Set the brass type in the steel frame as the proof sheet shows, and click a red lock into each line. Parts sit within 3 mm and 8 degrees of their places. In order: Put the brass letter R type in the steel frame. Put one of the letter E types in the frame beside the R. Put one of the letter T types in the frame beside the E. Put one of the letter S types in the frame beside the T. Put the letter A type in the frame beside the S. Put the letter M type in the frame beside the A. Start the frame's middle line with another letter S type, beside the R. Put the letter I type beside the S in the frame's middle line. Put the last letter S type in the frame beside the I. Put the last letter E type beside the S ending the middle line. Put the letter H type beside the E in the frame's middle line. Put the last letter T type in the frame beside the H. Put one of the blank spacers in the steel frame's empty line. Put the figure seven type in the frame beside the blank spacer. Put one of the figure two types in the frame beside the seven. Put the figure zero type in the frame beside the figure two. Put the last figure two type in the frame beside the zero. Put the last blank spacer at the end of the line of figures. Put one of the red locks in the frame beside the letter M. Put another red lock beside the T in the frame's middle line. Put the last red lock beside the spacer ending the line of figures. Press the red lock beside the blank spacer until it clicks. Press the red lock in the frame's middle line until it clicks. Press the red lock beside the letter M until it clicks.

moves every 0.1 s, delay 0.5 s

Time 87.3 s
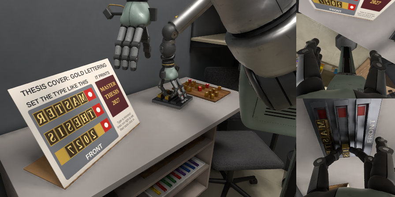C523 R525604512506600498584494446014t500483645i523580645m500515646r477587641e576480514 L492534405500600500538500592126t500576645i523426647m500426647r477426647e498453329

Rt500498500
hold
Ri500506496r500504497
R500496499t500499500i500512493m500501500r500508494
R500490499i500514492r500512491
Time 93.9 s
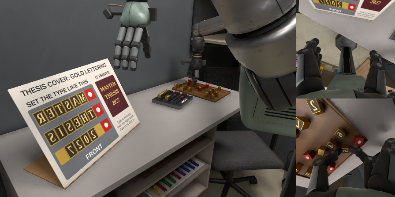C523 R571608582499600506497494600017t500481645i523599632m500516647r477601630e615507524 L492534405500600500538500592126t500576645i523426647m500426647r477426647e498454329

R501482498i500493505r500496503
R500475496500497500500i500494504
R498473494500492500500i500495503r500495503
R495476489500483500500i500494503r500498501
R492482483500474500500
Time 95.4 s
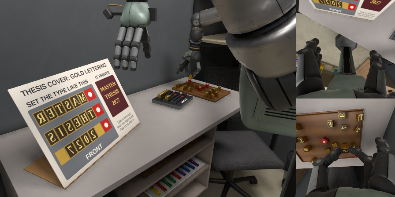C523 R561594567495600504417494556014t500482644i523578645m500514646r477583643e619495520 L492534405500600500538500592126t500576645i523426647m500426647r477426647e498453329

R488498479499462500500
R488499479499463500500
R487499478499463500500
R487498478500463500500e482486496
R487498477500462501500e481485495
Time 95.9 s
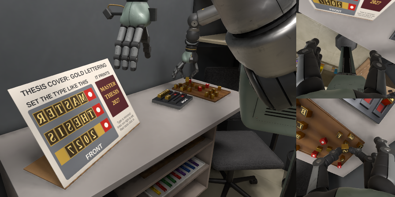C523 R553594555494600500401494487014t500482644i523577645m500514646r477579645e615489519 L492534405500600500538500592126t500576645i523426647m500426647r477426647e498453329

R487498478500462501500
R487498478499463500500
R487499478499463500500
R487499478500463500500
R487498478500463500500
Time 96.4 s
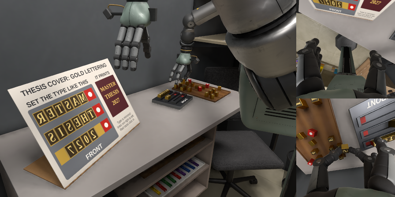C523 R546594544496600496433494426014t500483644i523577645m500514646r477579645e606482517 L492534405500600500538500592126t500576645i523426647m500426647r477426647e498453329

R487498478500462501500
R487499478499463501500
R488499478499462500500e479496495
R487500478500462500500e482499497
R488501479500464500500e486504501
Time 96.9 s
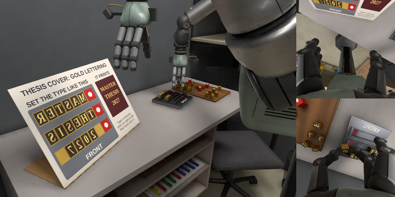C523 R539594533501600494497494400014t500483644i523577645m500514646r477579645e595475514 L492534405500600500538500592126t500576645i523426647m500426647r477426647e498453329

R489503480499467500500e488508503
R491503484500473501500e490508503
R494503487500480501500e490505501
R497501492500488500500e492502500
R498500496500495500500
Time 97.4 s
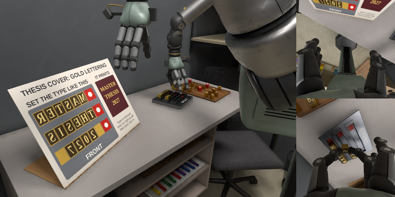C523 R532594521504600495563494422014t500483644i523577645m500514646r477579645e586473512 L492534405500600500538500592126t500576645i523426647m500426647r477426647e498453329

hold
hold
R501499499500500500500
hold
hold
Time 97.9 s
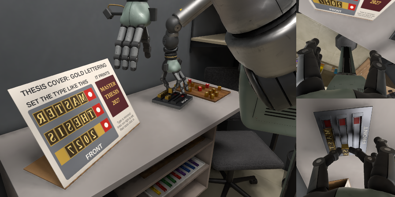C523 R528596516505600497584494446014t500483644i523577645m500514646r477579645e582475513 L492534405500600500538500592126t500576645i523426647m500426647r477426647e498453329

hold
R501499499
R501502498501499501500
R501504498501499502500
R502504498
R501504499
R500505498
R500504498
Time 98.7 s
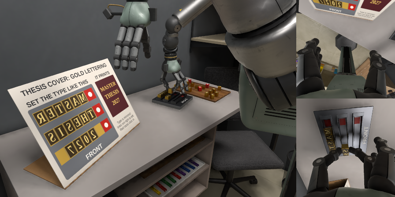C523 R528597516505600497585494447014t500483644i523577645m500514646r477579645e582475513 L492534405500600500538500592126t500576645i523426647m500426647r477426647e498453329

R501504499
R501504499
R500504498
R500504498
R500504498
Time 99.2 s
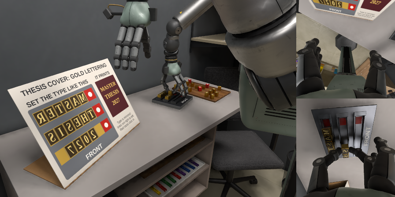C523 R528600516504600497585495447014t500483644i523577645m500514646r477579645e582477514 L492534405500600500538500592126t500576645i523426647m500426647r477426647e498453329

R500503498
R500502498
R501501498
hold
hold
